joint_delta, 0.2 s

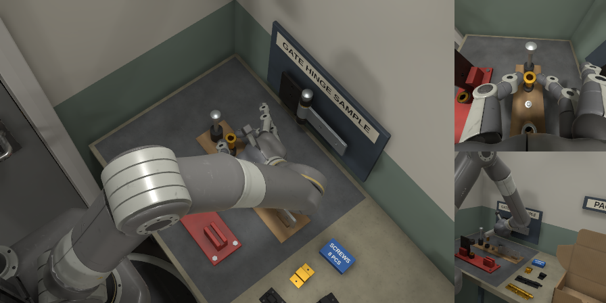R joints 27 23 11 120 32 79 -73, 511 91 98, 5 82 -58, 100 -5 3, 22, tips 0 -25 176, 30 102 173, 0 21 178, -30 101 174. Torso joints 620. Camera 157 -364 1227, 26 35 -90, 79 -61 -1

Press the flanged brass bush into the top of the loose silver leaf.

R526492492479455551493485t500507498i500496502m500489497r500496502
